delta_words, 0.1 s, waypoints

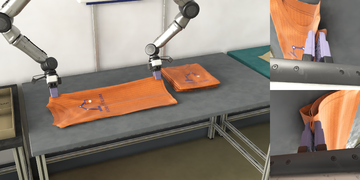R 132 844 1786, 18 85 -50, 30 -53 -79, 4. L -448 844 1569, 19 85 -50, -30 53 79, 6. Base. Camera 1718, 0 46 89, 100 1 0

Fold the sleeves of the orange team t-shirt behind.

R down 2 away 2 tipaway 0 open 1 L left 2 down 2 away 3 tipnear 1 tipright 1 close 1 B500500500
